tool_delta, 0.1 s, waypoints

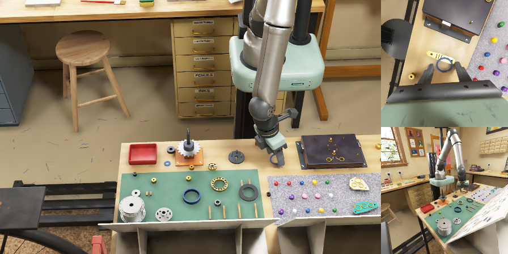R 235 1246 1093, 26 97 1, 42 -11 -90, 54. Base. Camera 1266, -2 71 70, 100 3 0

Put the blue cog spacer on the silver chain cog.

R501499503501501499500
